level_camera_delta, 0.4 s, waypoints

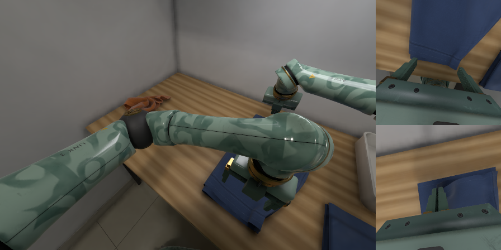R 378 395 441, 31 92 24, 79 -10 -60, 3. L 146 368 110, 1 100 -1, 80 -1 -60, 100. Base. Head 7 47. Camera 1259, 0 74 68, 100 0 0

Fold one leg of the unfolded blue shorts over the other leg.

R510496487494501492502 L500500500500499500500 B500500500
